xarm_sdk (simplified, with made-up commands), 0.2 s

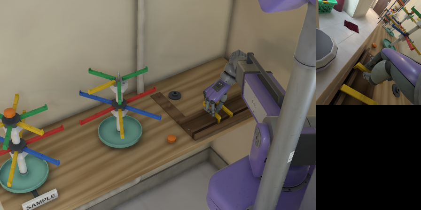R 526 -177 54, 0 -1 -100, -1 100 -1, 7, tips 15 37 122, 23 58 122, 6 58 123, -8 28 68, -17 30 59. Base. Camera -457 808 1297, 61 -44 -66, -56 -83 3
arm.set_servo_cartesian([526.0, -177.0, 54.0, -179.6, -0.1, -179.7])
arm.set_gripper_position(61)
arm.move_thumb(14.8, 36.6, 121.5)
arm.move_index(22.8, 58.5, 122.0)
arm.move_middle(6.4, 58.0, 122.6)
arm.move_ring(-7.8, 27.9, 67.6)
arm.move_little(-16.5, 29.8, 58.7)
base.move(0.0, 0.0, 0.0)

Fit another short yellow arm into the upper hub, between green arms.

arm.set_servo_cartesian([531.0, -162.5, 97.4, -180.1, 0.0, -185.7])
arm.set_gripper_position(0)
arm.move_thumb(17.3, 57.2, 113.0)
arm.move_index(21.4, 49.0, 119.3)
arm.move_middle(5.7, 46.6, 117.6)
arm.move_ring(-7.8, 27.5, 65.3)
arm.move_little(-16.3, 30.7, 58.6)
base.move(0.0, -0.1, 0.0)
